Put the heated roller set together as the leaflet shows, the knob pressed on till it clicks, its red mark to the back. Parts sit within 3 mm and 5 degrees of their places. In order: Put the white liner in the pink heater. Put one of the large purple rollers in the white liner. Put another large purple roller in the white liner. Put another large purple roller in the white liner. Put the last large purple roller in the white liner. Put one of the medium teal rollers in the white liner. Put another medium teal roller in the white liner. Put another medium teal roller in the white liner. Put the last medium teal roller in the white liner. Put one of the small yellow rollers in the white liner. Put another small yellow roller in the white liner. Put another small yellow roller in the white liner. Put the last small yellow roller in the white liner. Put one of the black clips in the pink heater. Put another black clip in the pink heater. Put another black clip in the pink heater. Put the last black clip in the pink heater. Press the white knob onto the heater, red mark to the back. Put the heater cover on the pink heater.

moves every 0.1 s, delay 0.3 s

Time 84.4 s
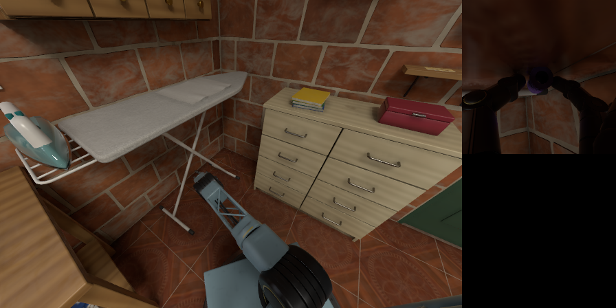C540 R444786498500568574402485514038t500467676i530625657m500528678r470625656e472657371 E485541

Rt500505498i500498501m500493498r500498502
Rt500510496i500494505m500485494r500494505
Rt500514495i500493506m500478492r500493506
Ri500492506r500492506
Ri500492506r500492506
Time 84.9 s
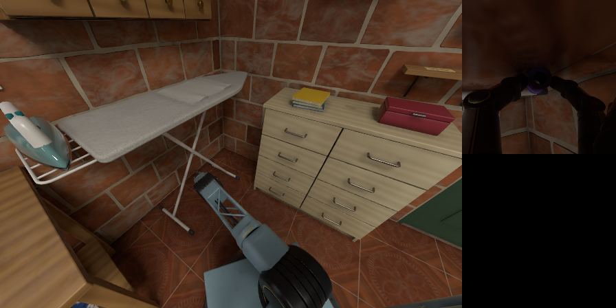C540 R444786498500568574402485514031t500471677i530624657m500525678r470625657e473657371 E485541

Ri500492506r500492506
Ri500492505r500492505
Ri500492505r500492505
Ri500492505r500492505
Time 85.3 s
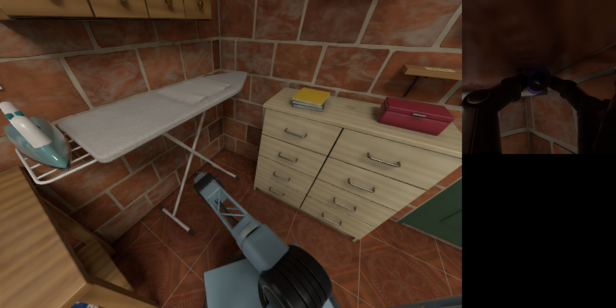C540 R444786498500568574402485514028t500472676i530615665m500523677r470615664e473657370 E485541

Ri500492505r500492505
Ri500492504r500492504
Rr500492504
R498499498i500496502r500494503
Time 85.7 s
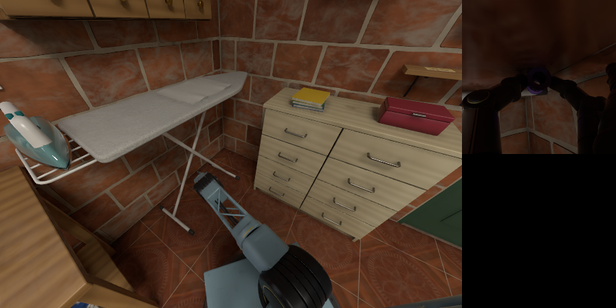C540 R444786498500568574402485514028t500472676i530605671m500523677r470606670e473657371 E485541

R498495495i500497501
R498491494t500512496i500497501m500484494r500498501
R500489494t500508498i500497501m500490497r500498501
R500489493t500506498m500492498
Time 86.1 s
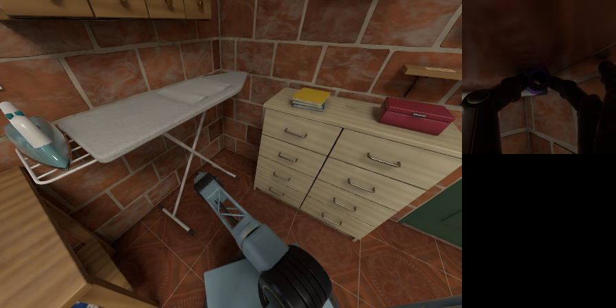C540 R444786498500568574402485514028t500472676i530597675m500523677r470596675e472657370 E485541

R500489494r500499500
R501492496
R500497497
R500499499
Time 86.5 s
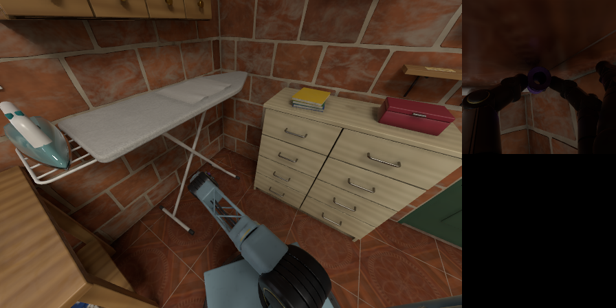C540 R443782495499568574402484513029t500472676i530594676m500524678r470594677e466652367 E485541

hold
hold
R502498496500499500500
R505497493500498500500
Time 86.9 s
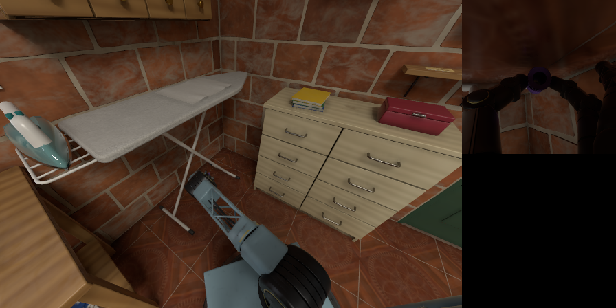C540 R443780494499568574402484513029t500472676i530594676m500524678r470594677e464649366 E485541

R505497492500498500500
R507498490500498500500
R508496486500496501500e525469522
R509495483500495501500t500508498i500501500m500489497r500501500e532467526
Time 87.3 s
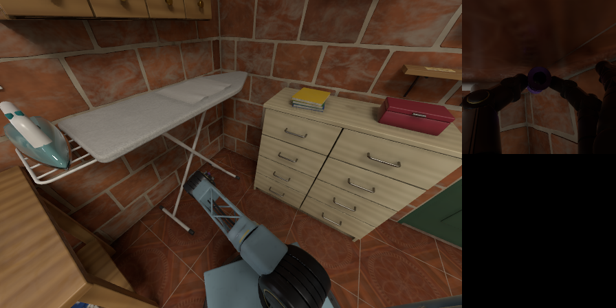C540 R444779492498568574402484512029t500472676i530594676m500524678r470594676e464647366 E485541

R510492481500495501500t500510497m500485495
R512492475500493501500t500511497m500483495e524468517
R516491471500492501500t500512496m500482493
R517492469499492502500t500514496m500480493
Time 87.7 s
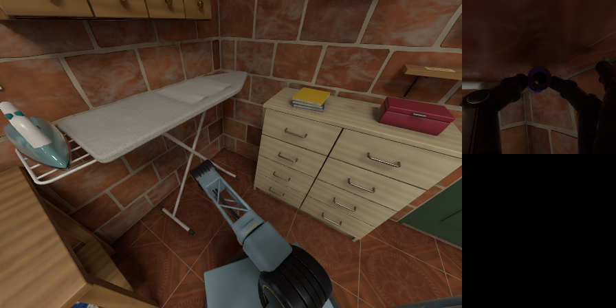C540 R447778486494567574402484507029t500472676i530594676m500524678r470594676e472635374 E485541

R517492469499492502500
R517491470499492501500
R517491469499491501500
R518491470500491501500
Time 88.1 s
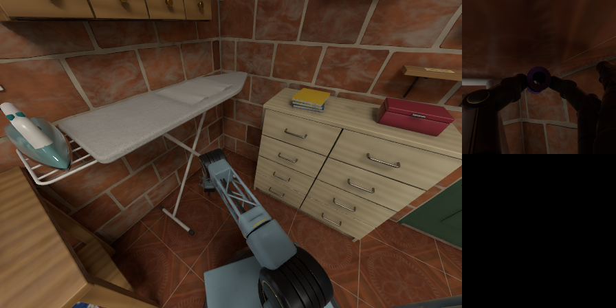C540 R453775474485567573402482496028t500472676i530595676m500523677r470595676e483623381 E485541

R518490470499492501500
R518488469498493501500e526481507
R518485470498494500500e523477504
R518483470497494499500
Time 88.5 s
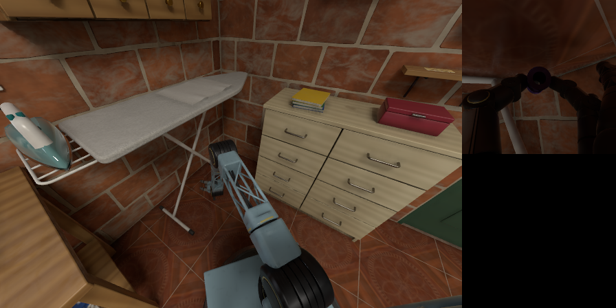C540 R460770460475567570403481484028t500472676i530595676m500523678r470595676e493612385 E485541

R518480470496495498500
R518477470496496497500
R517474471495497496500
R517470473494498495500
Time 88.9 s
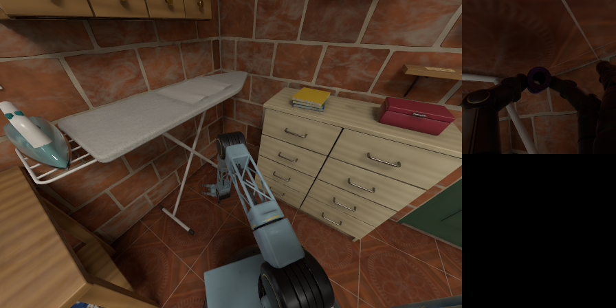C540 R467763446468569565405480475028t500472676i530595676m500523678r470595676e502601386 E485541

R516468473493499494500
R515465473492500494500e504452479
R515464474491501493500e504451476
R515464475491502493500
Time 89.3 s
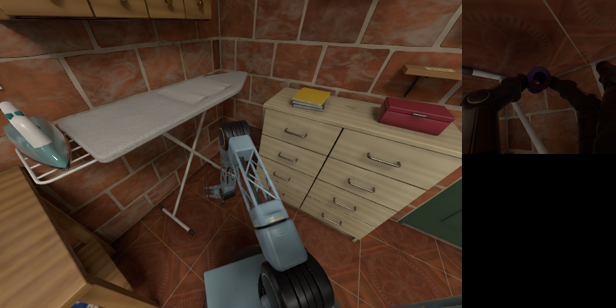C540 R474752433468575558406483471028t500472676i530595676m500523678r470595676e505585382 E485541

R514464475491502493500
R515465475491502494500
R515465475491501494500
R514465475491501494500
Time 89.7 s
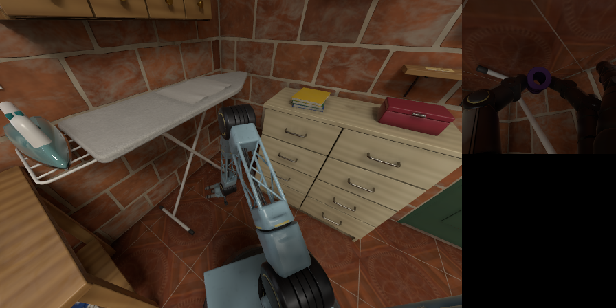C540 R480736421475583549405488473028t500472676i530595676m500523678r470595676e506564372 E485541

R513465475491502495500
R514466475491502495500
R514466476491501495500
R513466476491501495500
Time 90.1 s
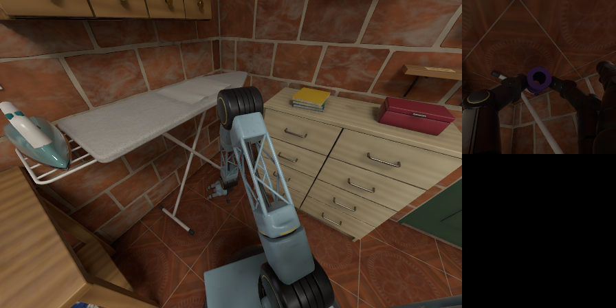C540 R486721410483590539403492475028t500472676i530595676m500523678r470595676e508546358 E485541

R513466476491502496500
R513467475491502496500
R513467476491502496500
R512468476491501497500
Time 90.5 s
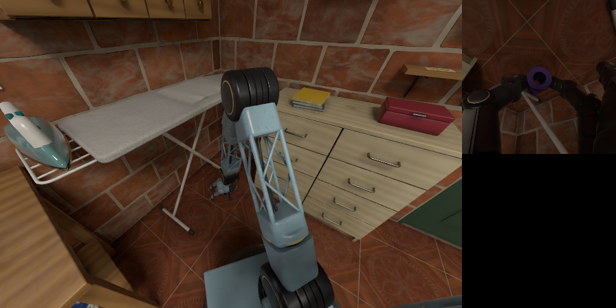C540 R492706398489595528403496477028t500472676i530595676m500523678r470595676e512531343 E485541

R512468476490501497500
R512468476490502497500
R511470478491502497500
R510474481493501498500
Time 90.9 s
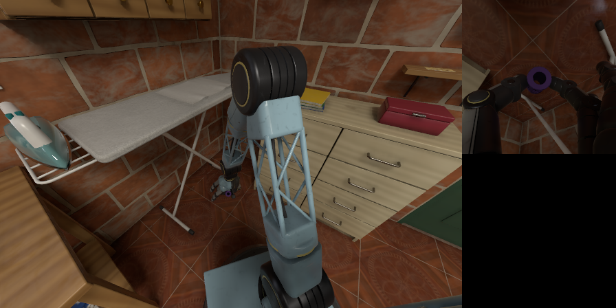C540 R497692387494598516402498479028t500472676i530595676m500523678r470595676e520520329 E485541

R508479485494501498500
R506485489495501498500
R503491493496501499500
Rt500512496i500499500m500483494
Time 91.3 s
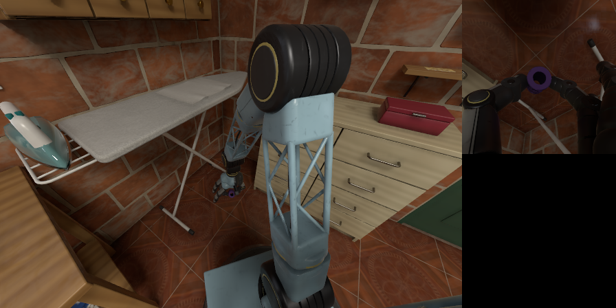C540 R502679377498600505402499481028t500472676i530595676m500523678r470595676e527513316 E485541

Rt500508498m500489497r500499500
R500500500t500506498m500492498
hold
R500499500
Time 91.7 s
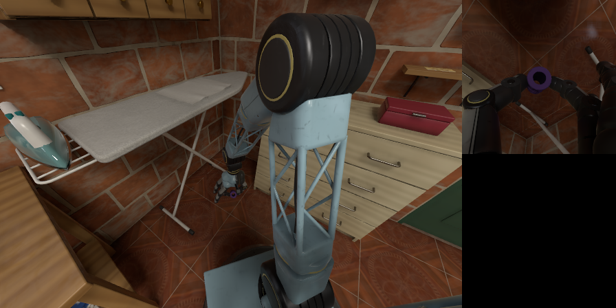C540 R504675374500600500402500482028t500472676i530594676m500523678r470595676e528511312 E485541

R500496500r500501500e497497499
R500492500e497492499
R500488500e498488500
R500485500e499484500
